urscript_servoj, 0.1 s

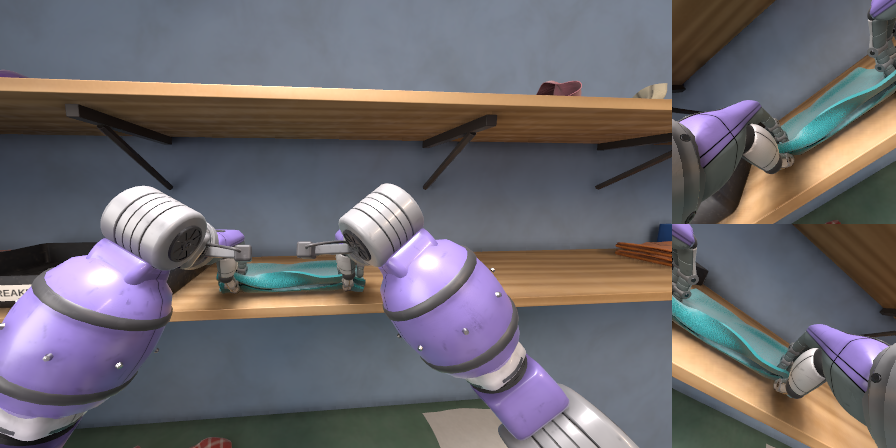R joints 79 15 -36 105 16 -101 39, 560 -68 529, 46 0 -89, 89 0 46, 11, tips 15 33 124, 21 59 125, 4 60 125, -13 59 122. L joints 74 20 -26 107 21 -97 28, 565 128 529, 47 -1 -88, -88 6 -47, 9, tips 15 -35 124, 21 -60 125, 4 -60 125, -13 -59 121. Torso joints 539. Base. Head -5 8. Camera 96 -8 695, 99 -9 -14, -9 -100 0
servoj([1.3753, 0.2612, -0.6347, 1.8244, 0.2804, -1.7614, 0.6821]) # right
rq_move(226) # right
set_thumb([0.015, 0.033, 0.124]) # right
set_index([0.021, 0.059, 0.125]) # right
set_middle([0.004, 0.060, 0.125]) # right
set_ring([-0.013, 0.059, 0.122]) # right
servoj([1.2868, 0.3453, -0.4554, 1.8590, 0.3602, -1.6993, 0.4820]) # left
rq_move(230) # left
set_thumb([0.015, -0.035, 0.124]) # left
set_index([0.021, -0.060, 0.125]) # left
set_middle([0.004, -0.060, 0.125]) # left
set_ring([-0.013, -0.059, 0.121]) # left
set_torso([0.539])
set_base([0.000, 0.000, 0.0000])
set_head([-0.0885, 0.1386])

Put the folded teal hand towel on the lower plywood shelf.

servoj([1.3994, 0.2434, -0.6204, 1.7877, 0.3146, -1.8111, 0.6759]) # right
rq_move(209) # right
set_thumb([0.015, 0.031, 0.124]) # right
set_index([0.021, 0.062, 0.124]) # right
set_middle([0.004, 0.063, 0.125]) # right
set_ring([-0.013, 0.062, 0.122]) # right
servoj([1.3162, 0.3323, -0.4477, 1.8254, 0.3951, -1.7553, 0.4757]) # left
rq_move(206) # left
set_thumb([0.015, -0.028, 0.124]) # left
set_index([0.021, -0.062, 0.125]) # left
set_middle([0.004, -0.063, 0.125]) # left
set_ring([-0.013, -0.062, 0.122]) # left
